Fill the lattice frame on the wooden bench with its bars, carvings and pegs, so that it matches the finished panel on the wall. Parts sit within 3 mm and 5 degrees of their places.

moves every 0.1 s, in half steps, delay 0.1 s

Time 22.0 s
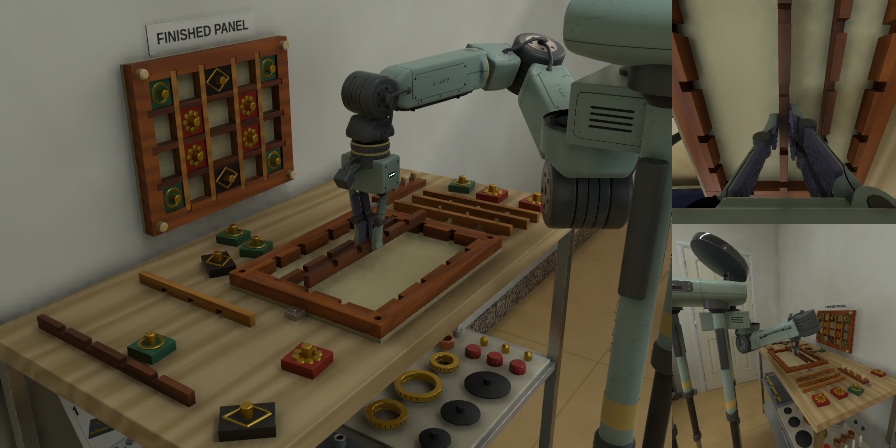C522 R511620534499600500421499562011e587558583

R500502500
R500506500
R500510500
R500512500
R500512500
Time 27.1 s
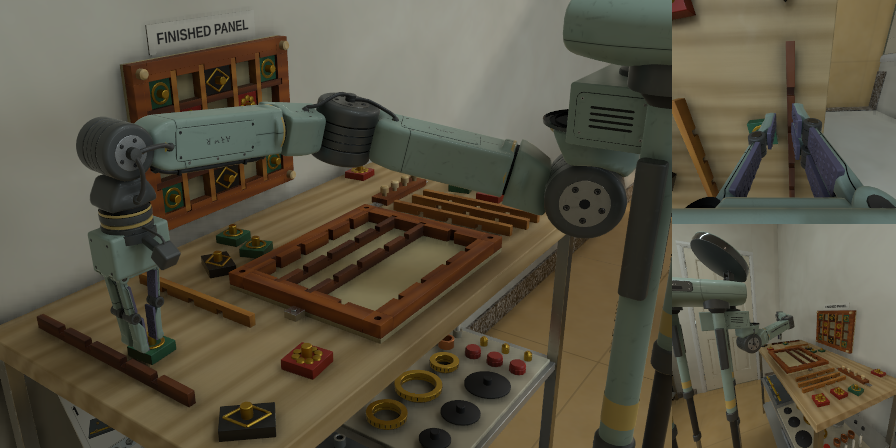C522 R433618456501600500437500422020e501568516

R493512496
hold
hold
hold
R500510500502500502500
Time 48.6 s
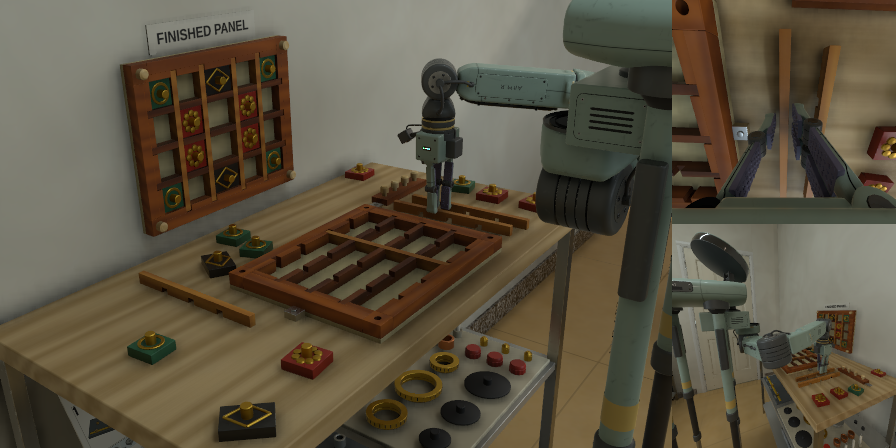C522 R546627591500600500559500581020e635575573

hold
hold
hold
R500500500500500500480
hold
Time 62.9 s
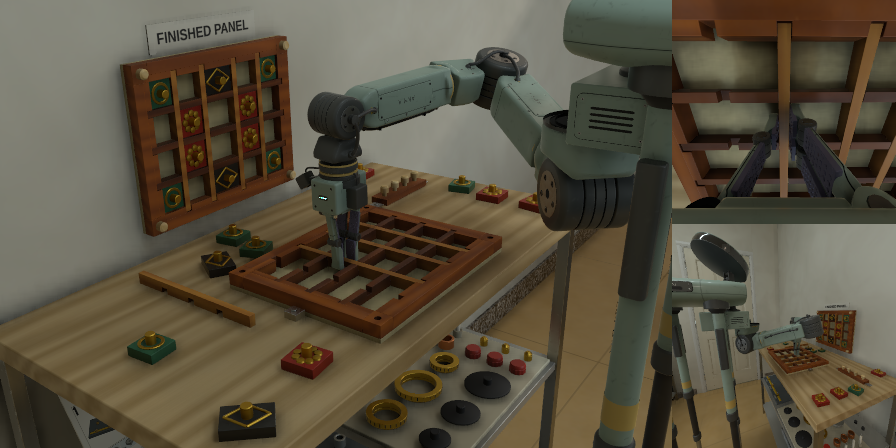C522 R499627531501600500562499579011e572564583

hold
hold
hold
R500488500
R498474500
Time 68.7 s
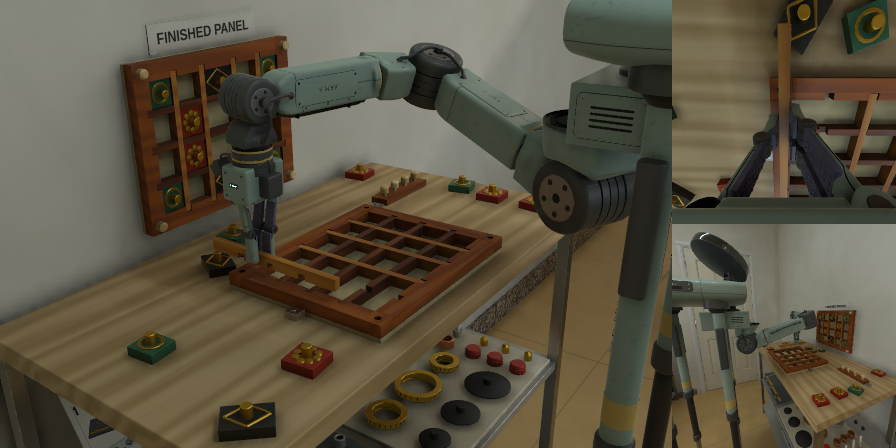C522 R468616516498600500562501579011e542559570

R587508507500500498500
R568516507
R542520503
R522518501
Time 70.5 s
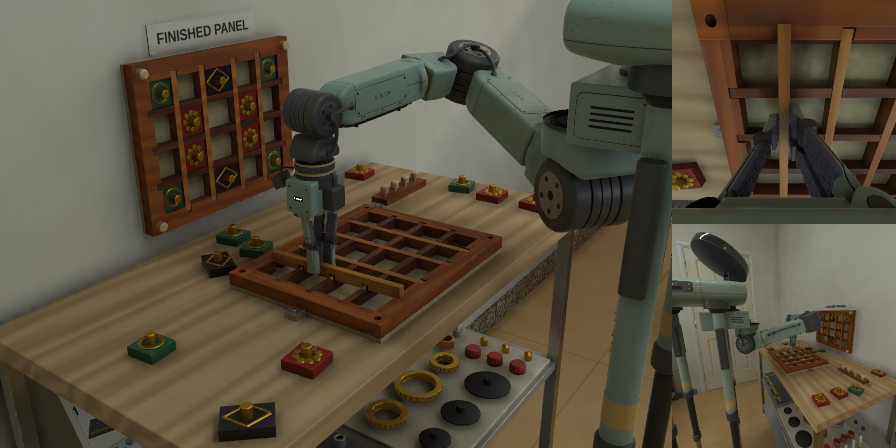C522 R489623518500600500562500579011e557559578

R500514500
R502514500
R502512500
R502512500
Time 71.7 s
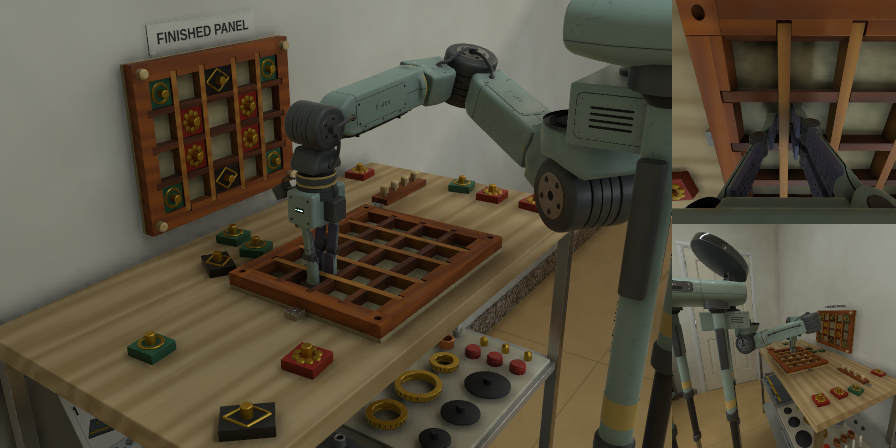C522 R489628518499600501561500579020e557561578

hold
hold
R500490500
R500476500
R499456496
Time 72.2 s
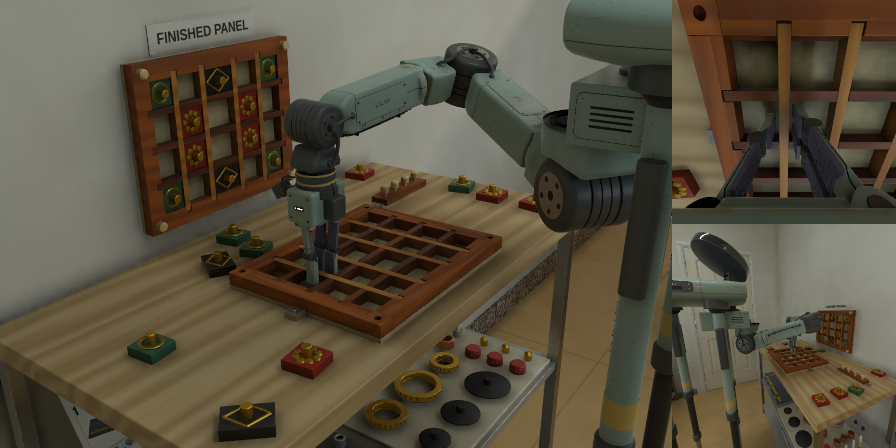C522 R489626518499600500561500579020e557561578

R498442489500498500500e496482491
R494450472500492500500
R488468450500488500505
R483486427500482500500
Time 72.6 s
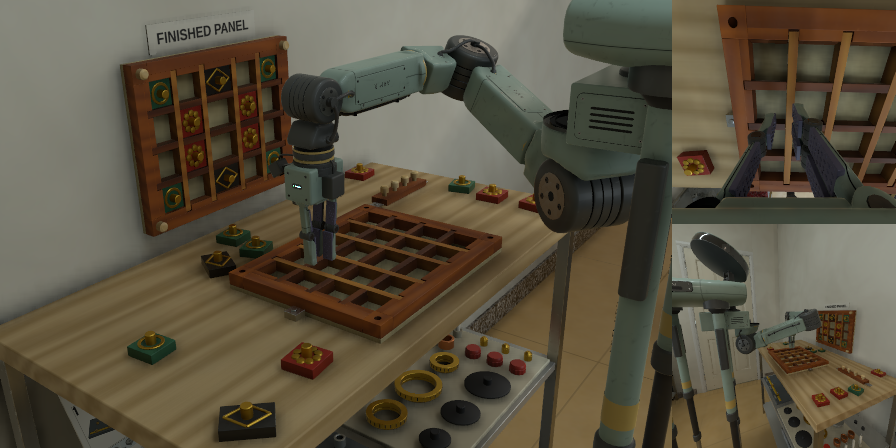C522 R488616514499600500559500581020e556557577

R479496409500478498500e424498463
R477500399500476500500e407526457
R478502397500476500500e406530451
R478502397498474500500
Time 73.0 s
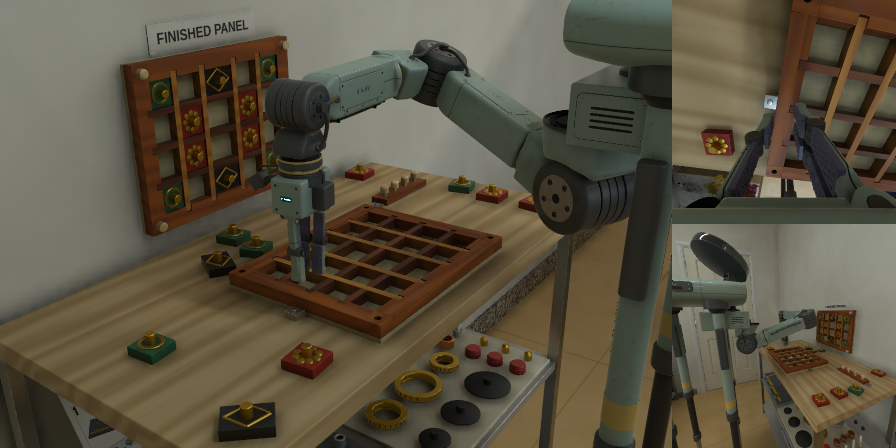C522 R484615495499600501545500589025e541558569

R476500394500474500500
R476500394500474500500
R476500394500474500500
R478500397498476502500
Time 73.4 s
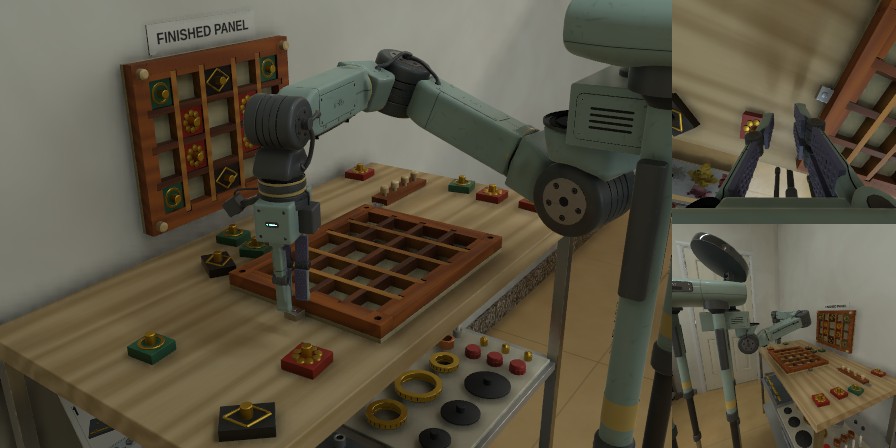C522 R479615474500600501528499596025e524559555

R478500395498474502500
R478500397498474500500
R476500394500474500500
R476500394500476502500
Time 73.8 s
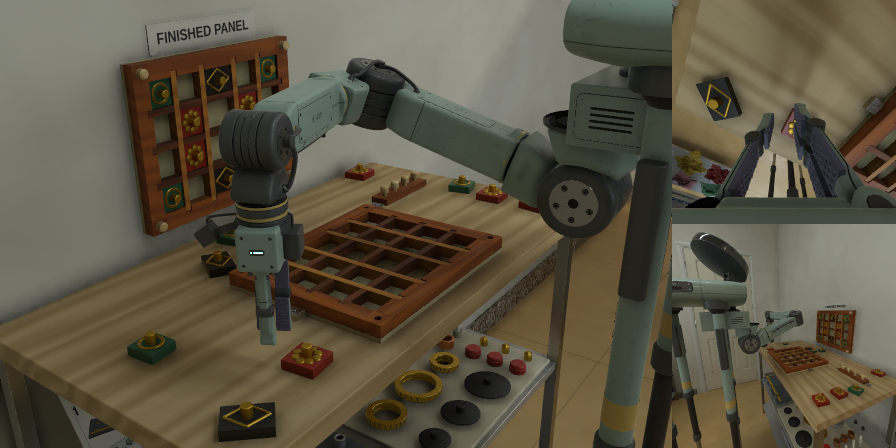C522 R475615452501600500510500600025e511559537

R477500399498476502500
R481508418498480502500
R486516435500484502500
R491520459500490502500
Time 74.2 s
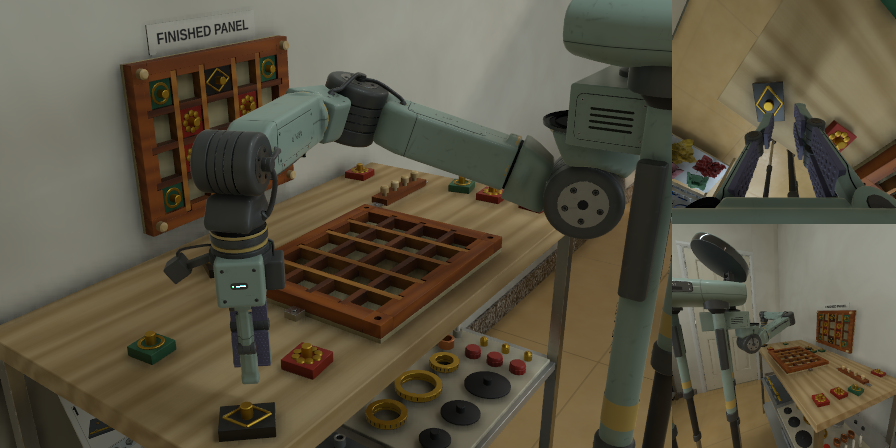C522 R471616433500600500494500600025e504561518

R495518478
R495510493498498500500e495514497
R498504498
hold
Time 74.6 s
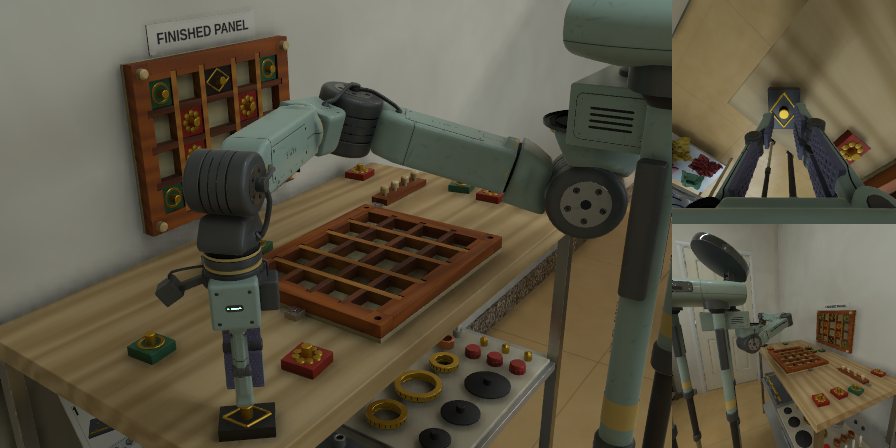C522 R470619428500600500490500600025e502563513

hold
R500510500500500502500
R500522500
R500528500
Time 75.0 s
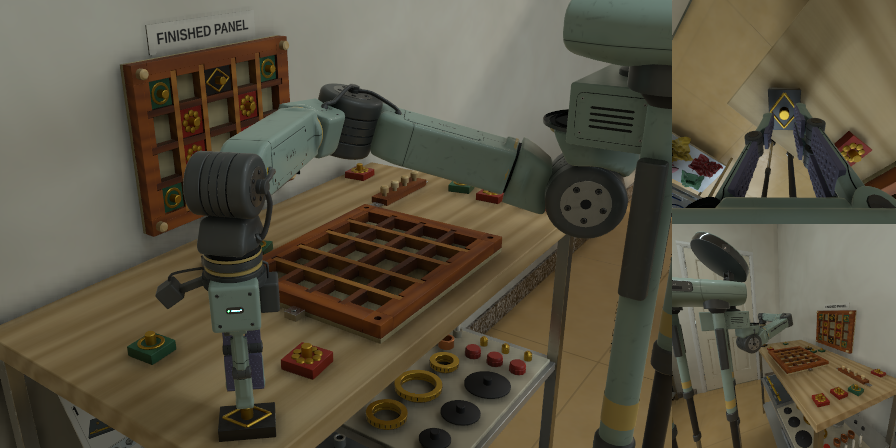C522 R470621428500600500490500600025e501564513

R500524500
R500516500
hold
R500500500
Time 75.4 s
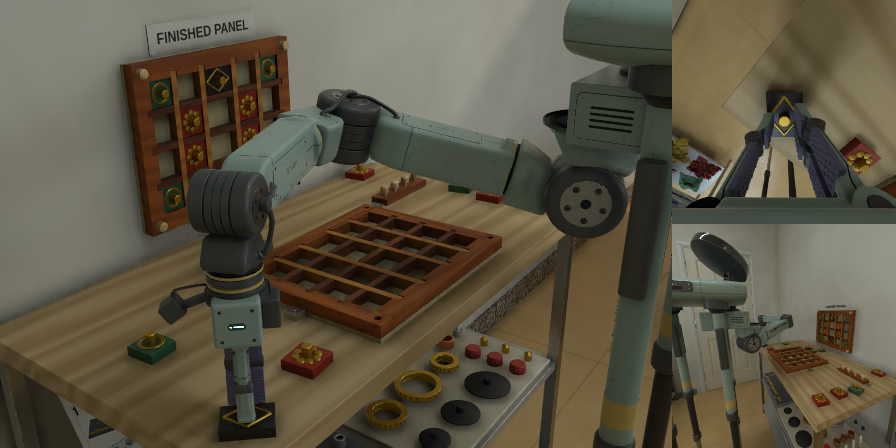C522 R470625428500600500490500600025e501566513

R500498500500502502475
hold
R500500500500500500500
hold
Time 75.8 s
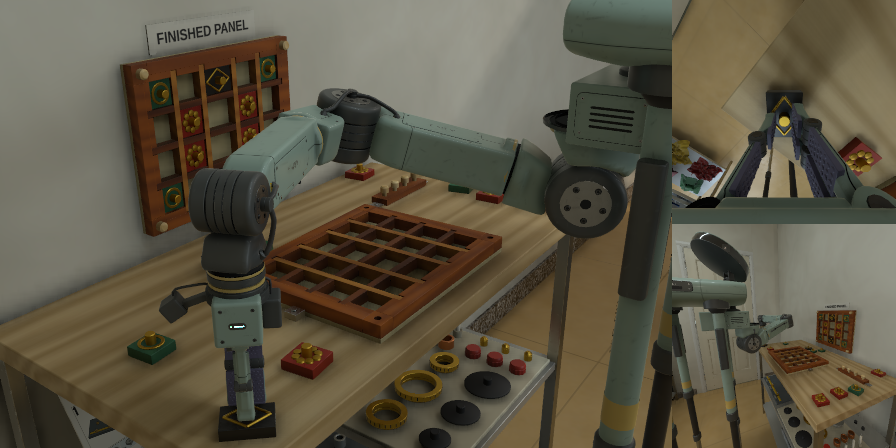C522 R470625428499600500491500600016e501566514

hold
hold
hold
hold
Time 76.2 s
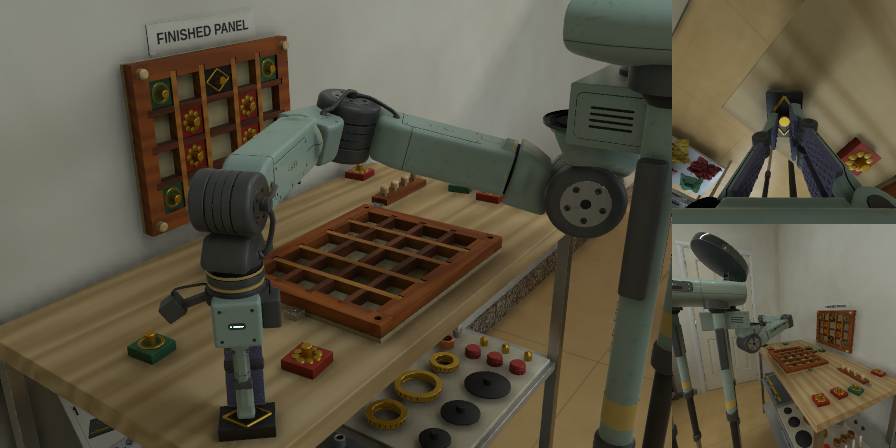C522 R470625428499600500491500600013e501566513

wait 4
R500502500
hold
hold
R502490500
R502474500
R501450504
R502438511500498500500
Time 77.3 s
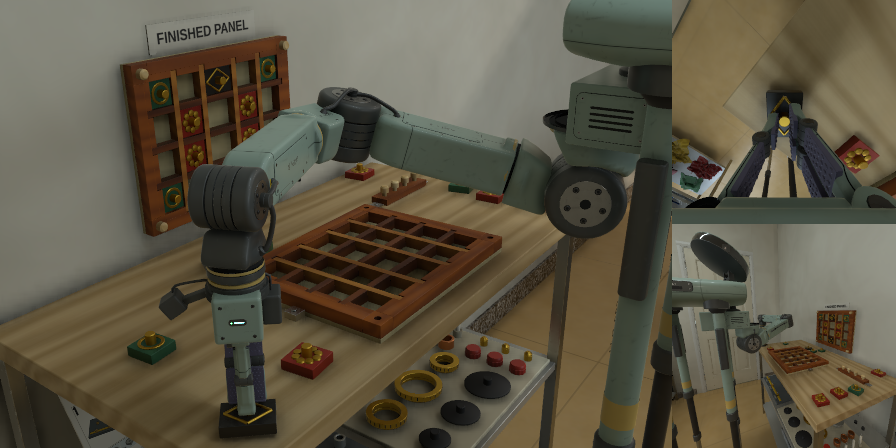C522 R470623428499600500491500600012e501565513

R505446532500494500500
R511468554500490500500
R513486581500484500500
R519496600500480498500
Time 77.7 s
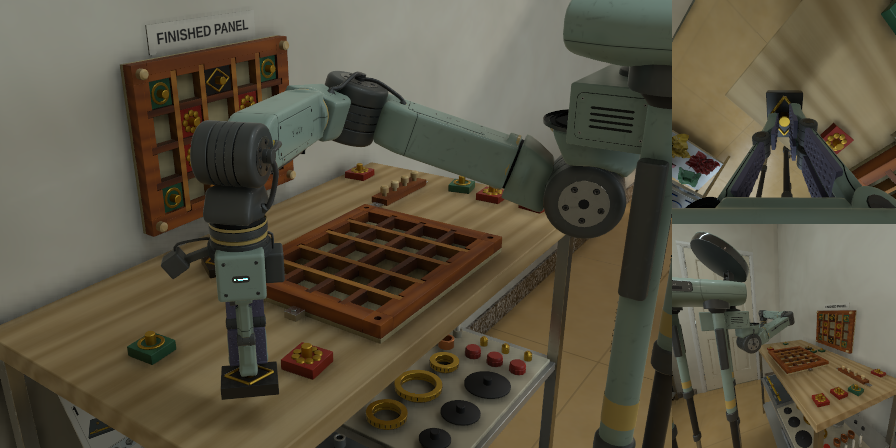C522 R471612434499600500487500599012e504560519

R522500607500480498500
R523500611500478498500e544514600
R522500613502478498500e548518597
R521500611502478498500
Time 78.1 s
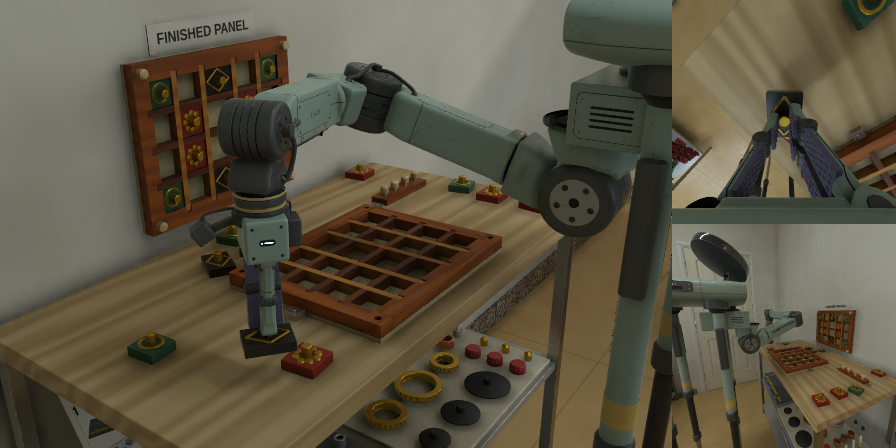C522 R475612456499600499472501596012e512561539

R522502615502478498500
R522500613500478500500
R523500611500478500500
R522500613500478498500
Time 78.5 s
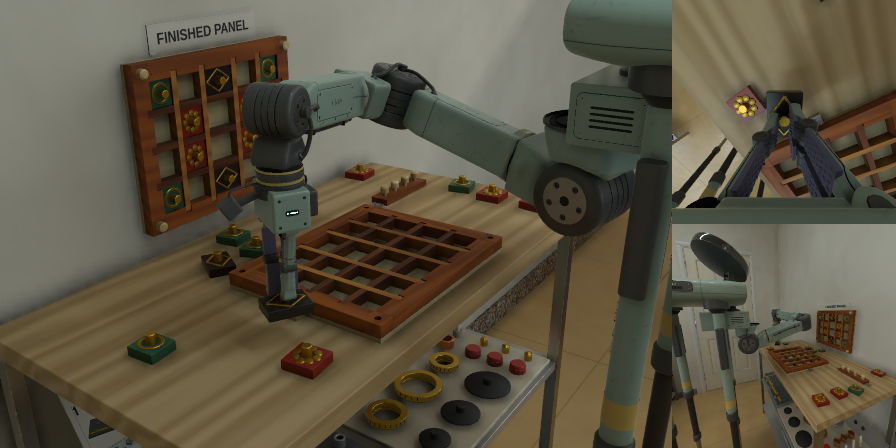C522 R479612479498600499458500591012e524565558

R522500613500478498500e584496564
R521502611500478498500e588494558
R523500611502478500500
R521500611502478500500e586502546
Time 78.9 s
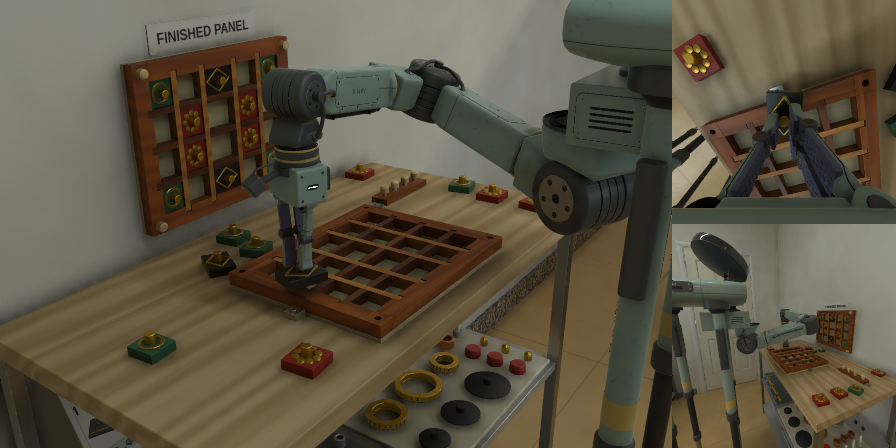C522 R484612503499600499444501583012e541566572

R521500611500480500500e590490536
R523498611500480498500
R523500611500478500500
R520502607502478500500e576494519
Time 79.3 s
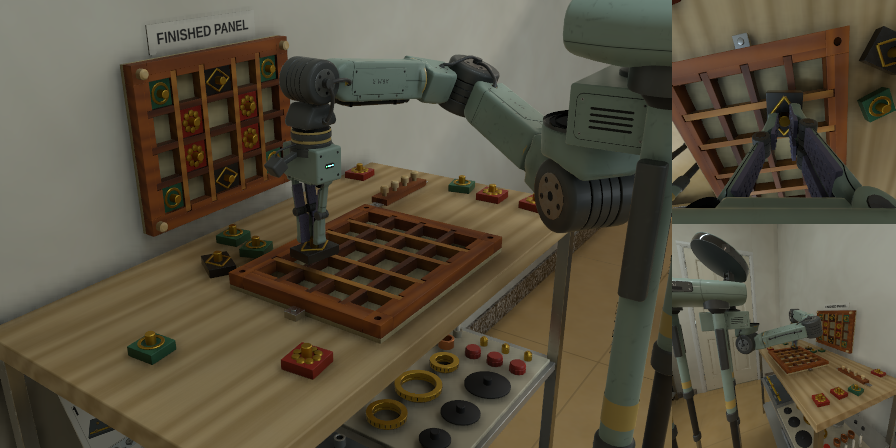C522 R488612526499600498432501573012e560567581

R517508592502482500500e565484510
R515512573502486500500
R510520549500490500500
R504520528
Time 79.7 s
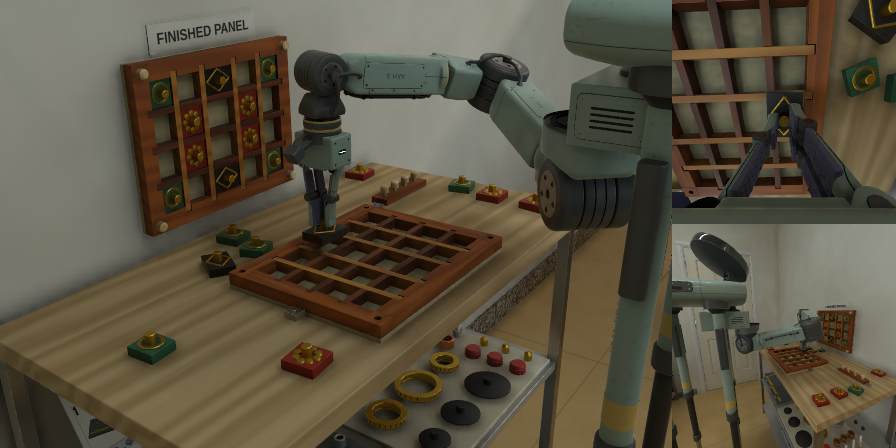C522 R492613545499600499423500563012e573567584

R502512509
hold
R500500500
hold
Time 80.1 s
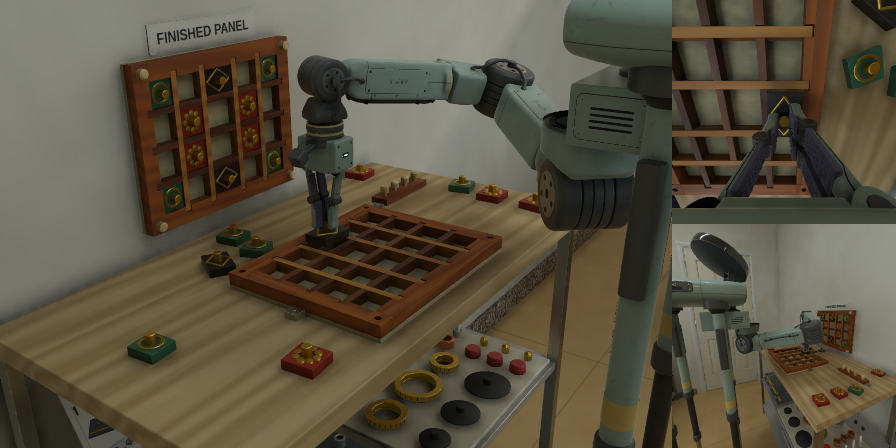C522 R493616549499600499421500562012e575569585

hold
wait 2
R500502500502498500500
R502504500
R502504500
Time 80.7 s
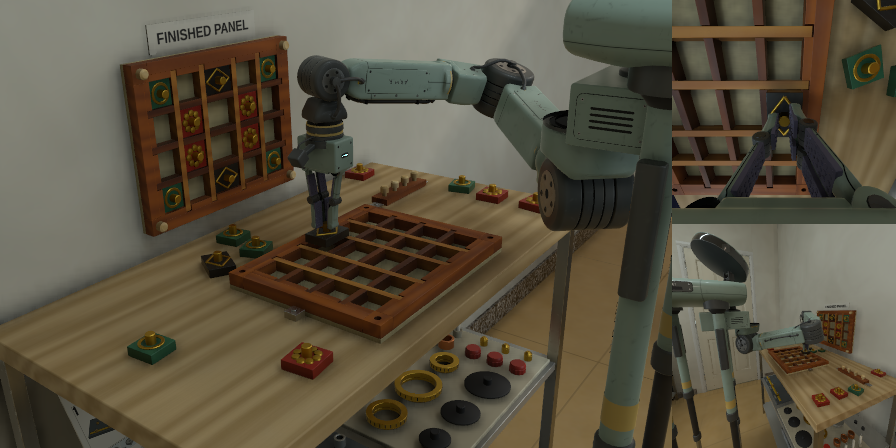C522 R492616549499600499421500562012e575569585

R502506500
R500510500
R500512500
R500512500
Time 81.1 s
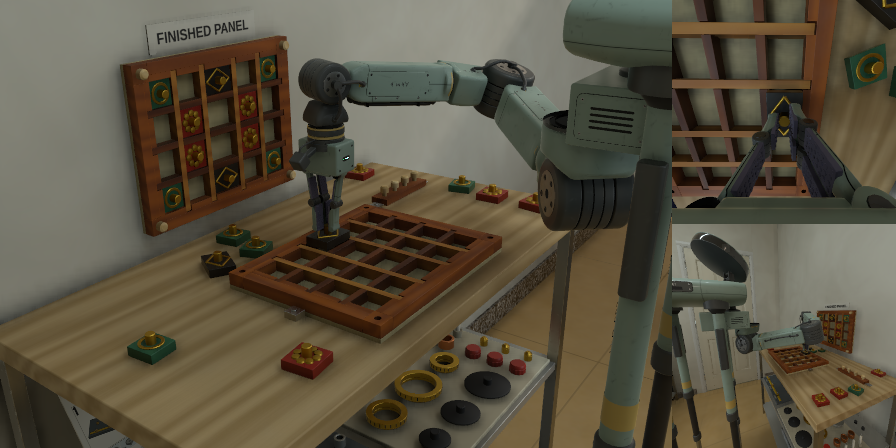C522 R493618549499600499421500561012e575570585

R500512500
R500512500
R500512500
R500512500
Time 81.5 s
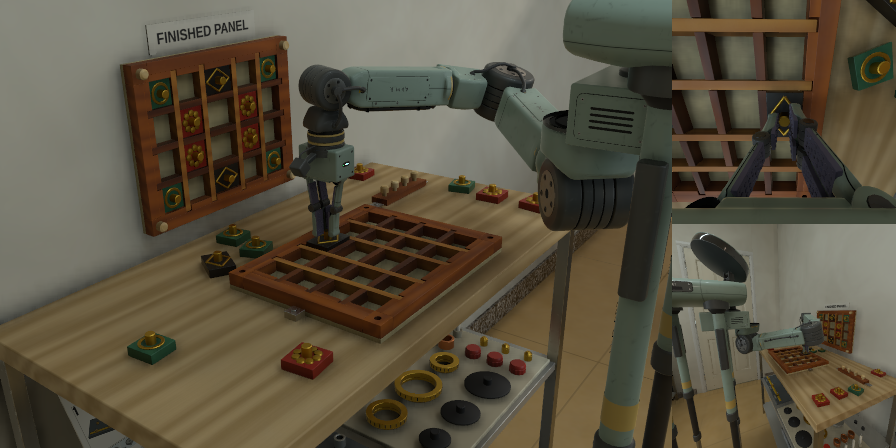C522 R493620549499600499421500561012e575571585

R500512500
R500510500
R500506500
hold
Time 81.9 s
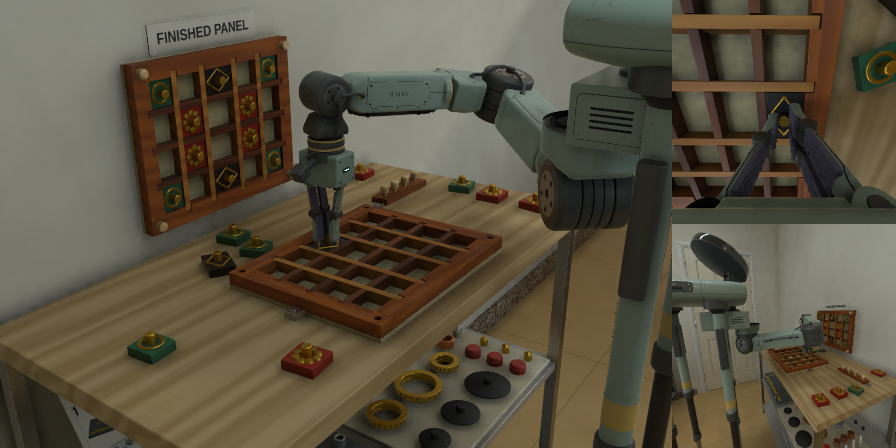C522 R493623549499600499421500561012e575572586

hold
R500502500500500500511
hold
hold
hold
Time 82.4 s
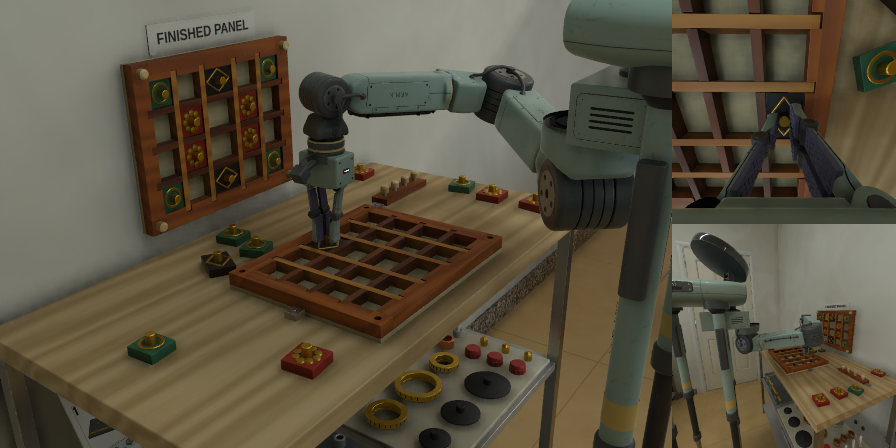C522 R493623549499600499421500561017e575572586

hold
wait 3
R500488500
R496476501500498500500
R483464502502494500500
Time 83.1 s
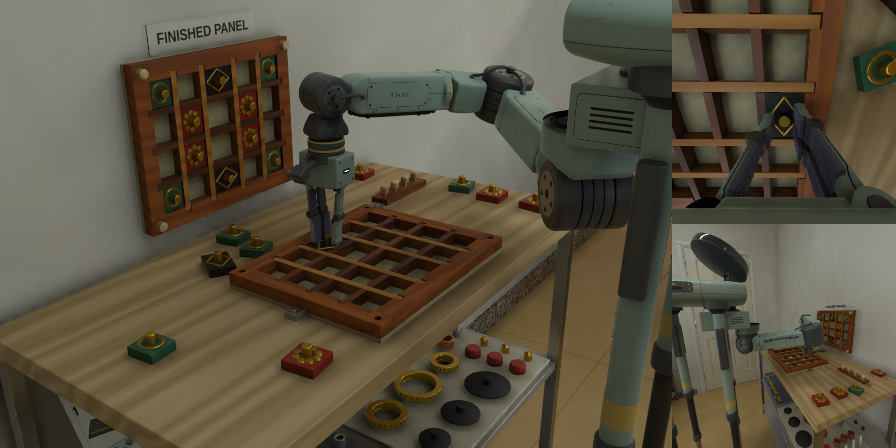C522 R493622549499600499421500561024e575572586

R466462505500488498500
R440474511500480498500
R418490517500472500500
R402498517502466500500
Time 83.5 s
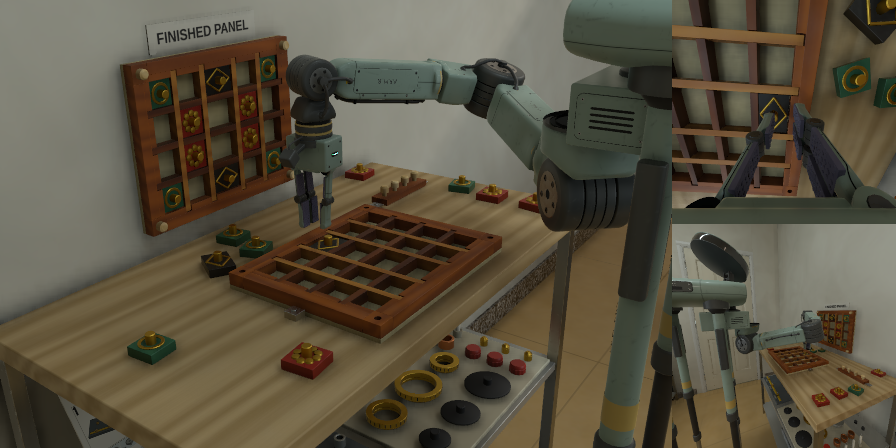C522 R486615550500600500416500554024e569569584

R398502518502466500500
R406508516502468500500
R427516515502476500500
R453520510502484502500
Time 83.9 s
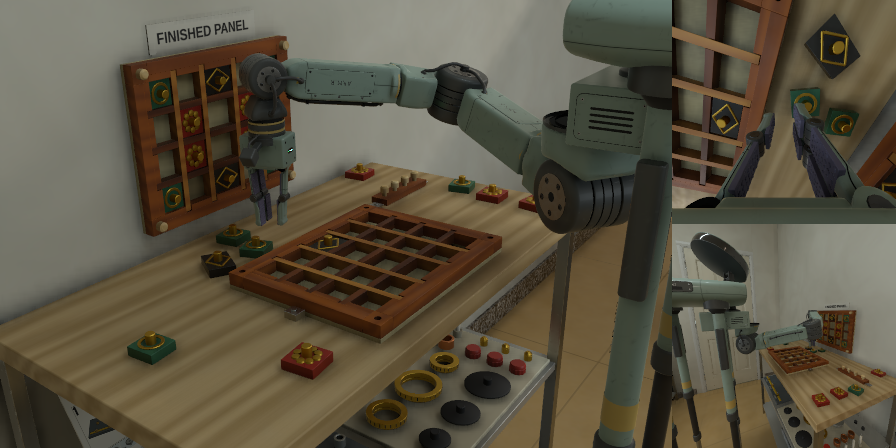C522 R466616553501600500406501533024e551570578

R474520505502490502500
R491514502
hold
hold
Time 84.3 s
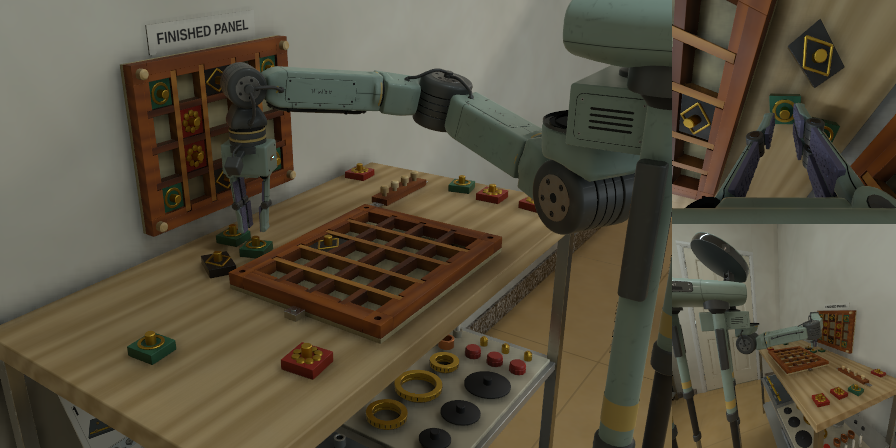C522 R459619555500600500403500525024e546572576

hold
R498512500500502500500
R498524502498504500500
R500528502
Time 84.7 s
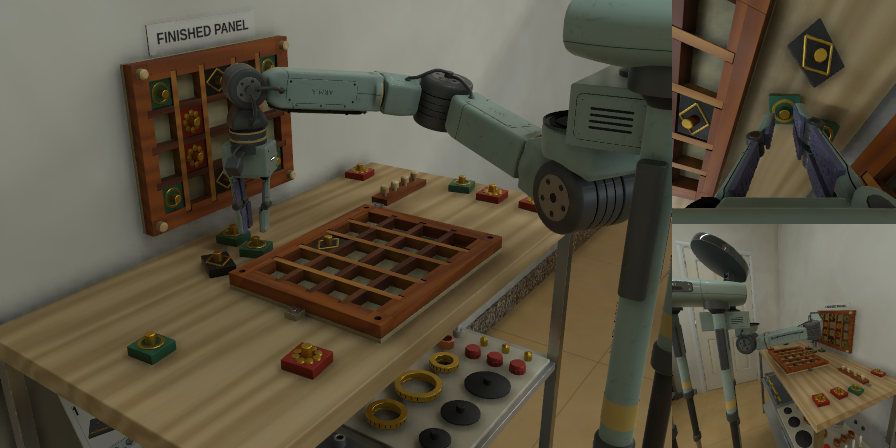C522 R459620555500600501403500526024e546572576

R502524500
R500516498
R500506500
hold
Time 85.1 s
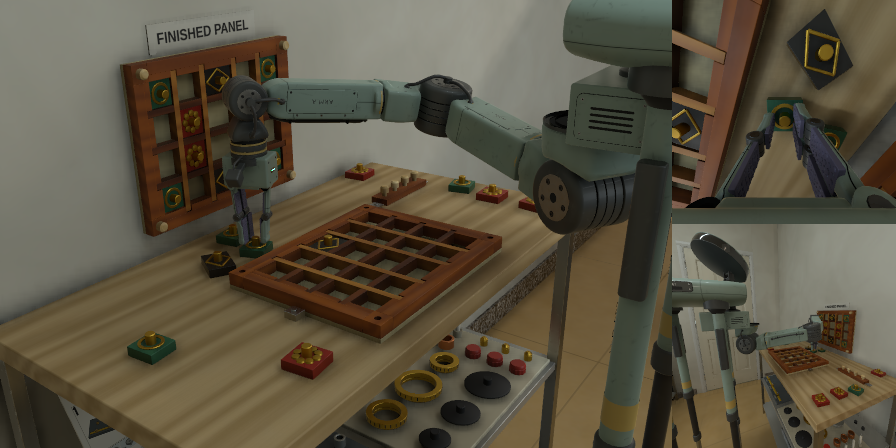C522 R459625555500600500404500527024e546575577

R500498500500500500477
R500500500
hold
hold
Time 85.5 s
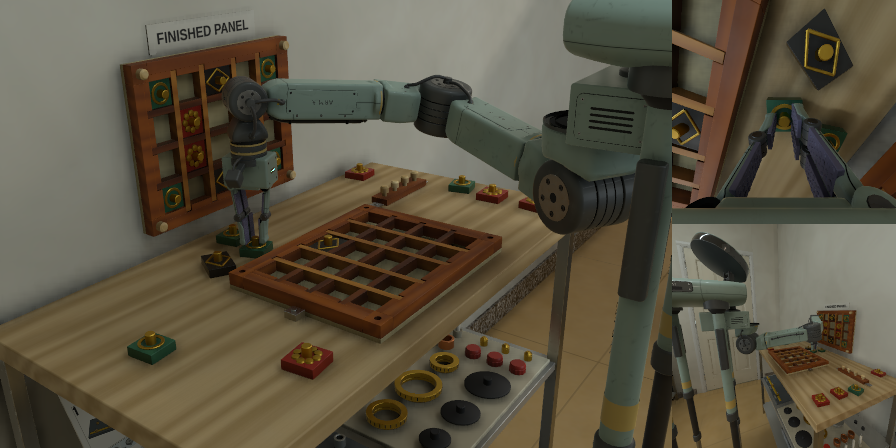C522 R459625555500600500404500527016e546575577

hold
hold
hold
hold
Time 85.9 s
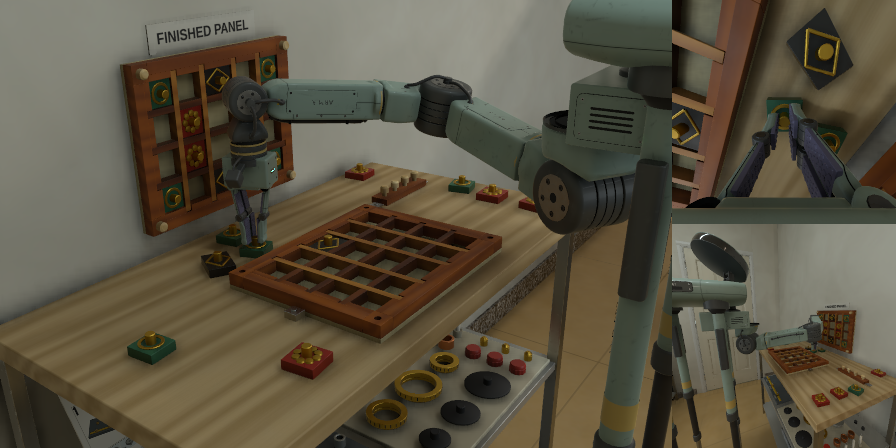C522 R459625555500600500404500527012e546575577

R500488500
R500474500
R502454500
R510442502500502500500
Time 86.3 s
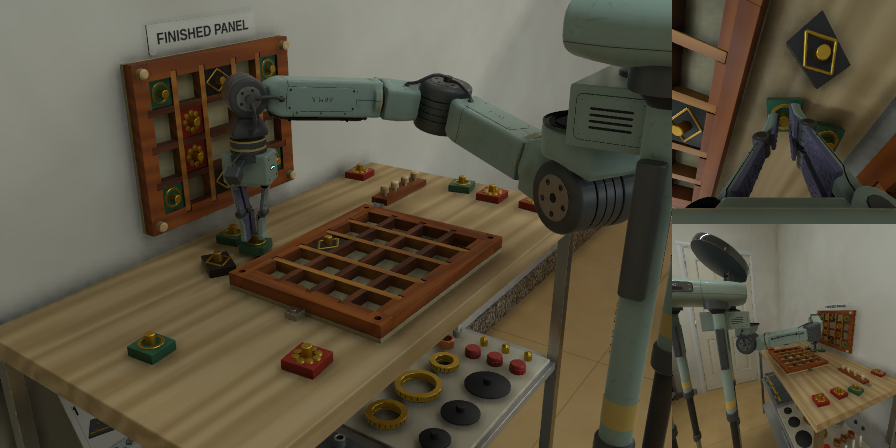C522 R459622555500600500404500527012e546573577

R526448510500506500500
R545464518500510500500
R568482527500514500500
R585492533500518500500
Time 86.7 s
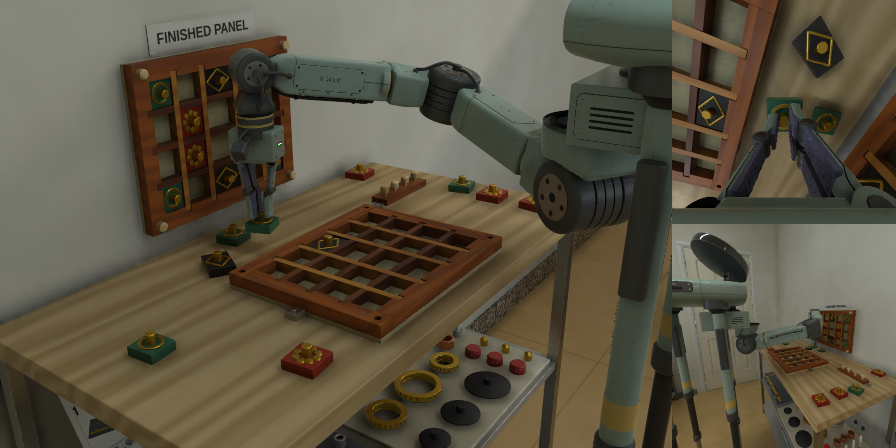C522 R464613557500600500405500531012e551568578

R595500535498520498500
R599502536498520498500e604480521
R600502538498520498500e608476513
R602500539500520500500e609484508
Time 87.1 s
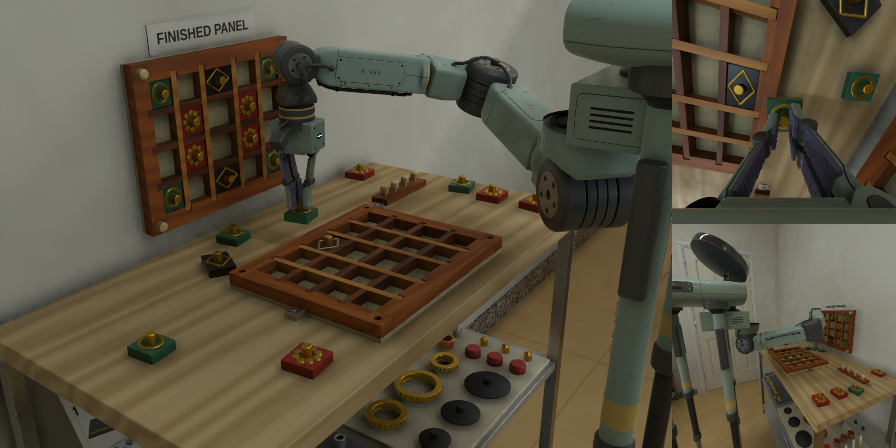C522 R483612564499600500410499543012e570567584

R600500538498520500500
R597502536498520498500
R583508531498518498500
R564516524500514498500
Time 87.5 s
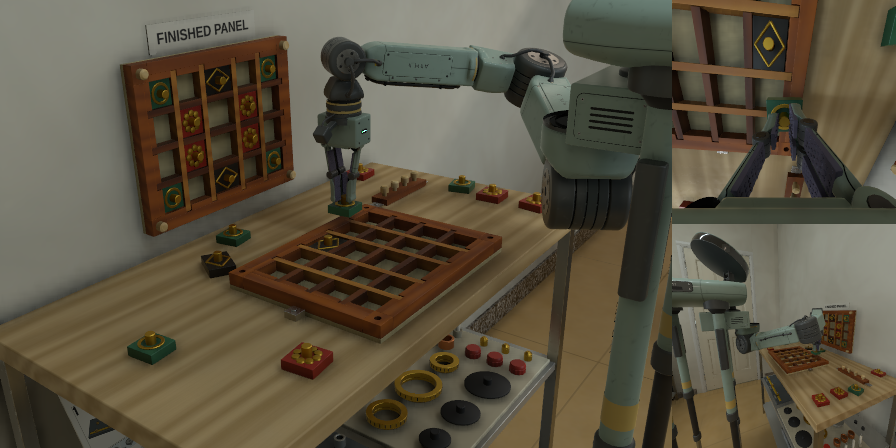C522 R503612572499600500417499556012e592565585

R539520517500508498500
R521518509
R509512504500502500500
hold
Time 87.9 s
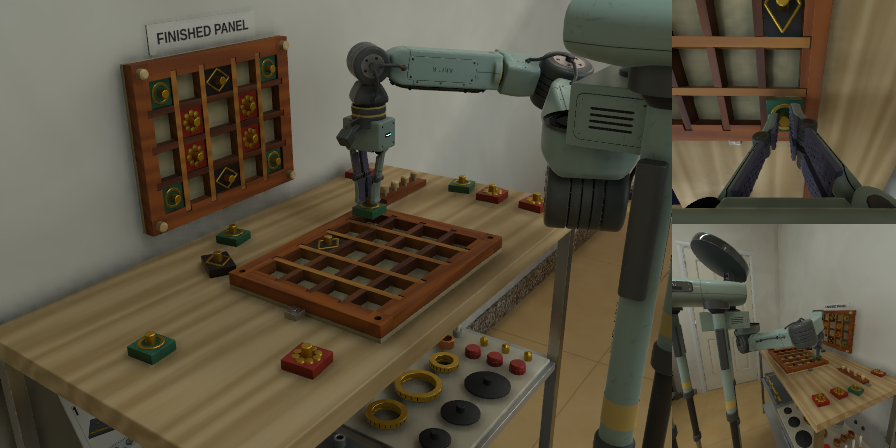C522 R513615575500600500421500561012e602567584

R500500500
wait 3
R500500500
R500504500
R500506500498500502500
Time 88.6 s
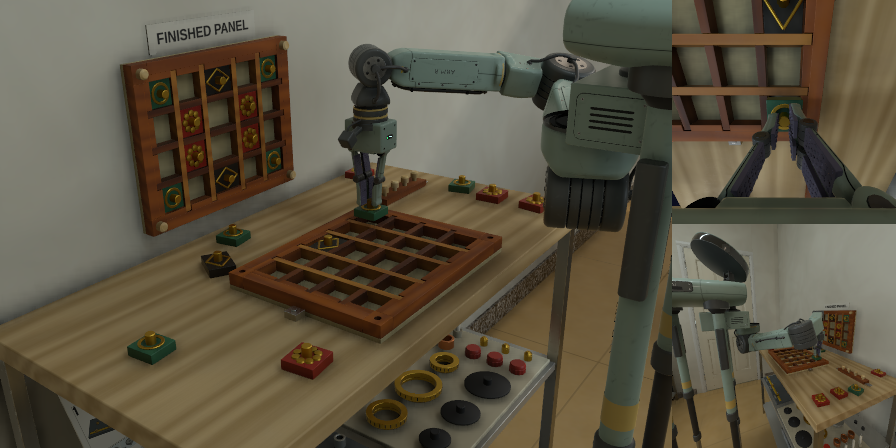C522 R513616576500600500421500562012e603567584

R502506500
R502506500
R500508500
R500512500
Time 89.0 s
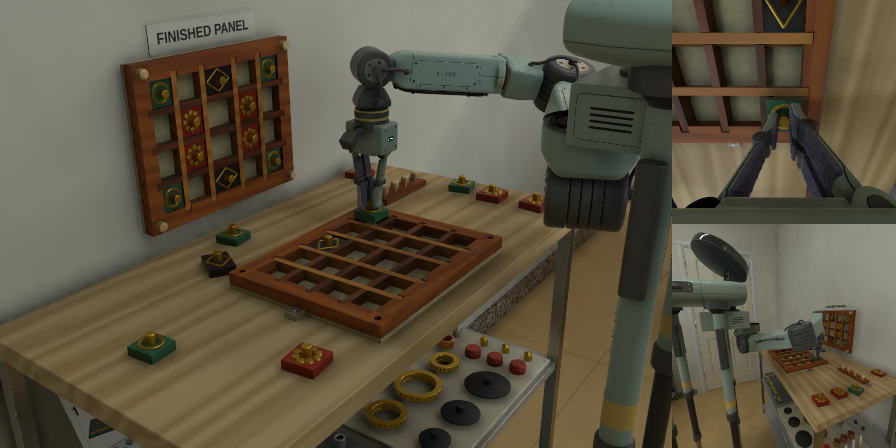C522 R513617576499600499421500562012e603569584

R500512500
R500512500
R500512500
R500512500
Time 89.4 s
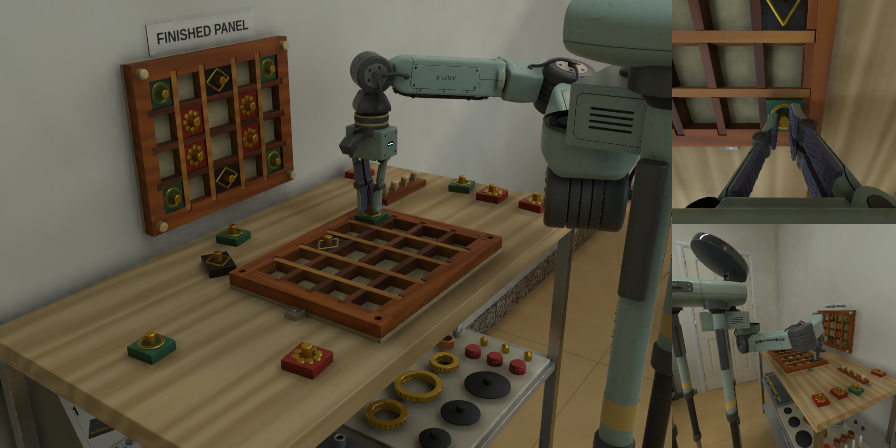C522 R513620576499600499421500562012e603570584

R500512500
R500512500
R500512498
hold
